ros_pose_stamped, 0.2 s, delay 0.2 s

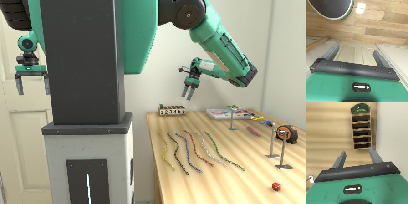R 613 -357 117, -3 35 -94, 98 22 4, 74. L 315 388 202, 0 0 -100, 0 100 0, 110. Base. Camera -571 -141 333, 98 -1 -20, -1 -100 -1
right_pose: {position: {x: 0.6134, y: -0.3568, z: 0.1169}, orientation: {x: -0.613, y: -0.770, z: -0.128, w: 0.125}}
right_gripper: {position: 0.0736}
left_pose: {position: {x: 0.3150, y: 0.3879, z: 0.2019}, orientation: {x: 0.000, y: -1.000, z: -0.001, w: 0.001}}
left_gripper: {position: 0.1100}
base: {forward: 0.0000, left: 0.0000, turn_left: 0.000}

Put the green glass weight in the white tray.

right_pose: {position: {x: 0.6161, y: -0.2863, z: 0.1184}, orientation: {x: -0.604, y: -0.728, z: -0.222, w: 0.238}}
left_pose: {position: {x: 0.3149, y: 0.3877, z: 0.2021}, orientation: {x: 0.000, y: -1.000, z: -0.001, w: 0.001}}
base: {forward: -0.0001, left: -0.0001, turn_left: 0.000}
